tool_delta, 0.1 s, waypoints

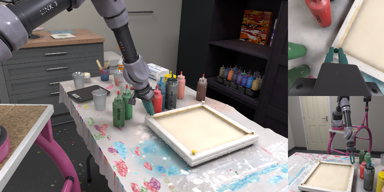R 44 517 1000, 27 90 35, 77 1 -64, 13. Camera 597, 1 40 92, 100 -3 0

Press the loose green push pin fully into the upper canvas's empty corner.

R500500498500499500487
